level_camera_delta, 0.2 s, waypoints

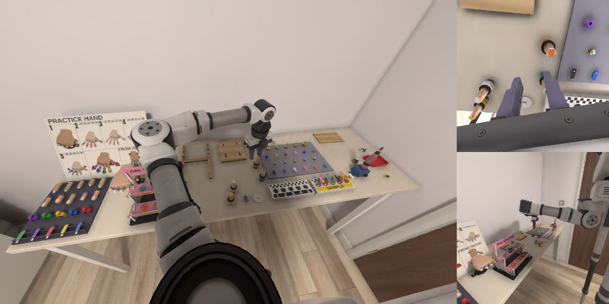R 122 499 479, 0 100 -1, 89 1 46, 32. Base. Head -10 45. Camera 627, 0 71 71, 100 0 0

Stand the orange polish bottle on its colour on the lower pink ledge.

R530514515501498499500 B500500500
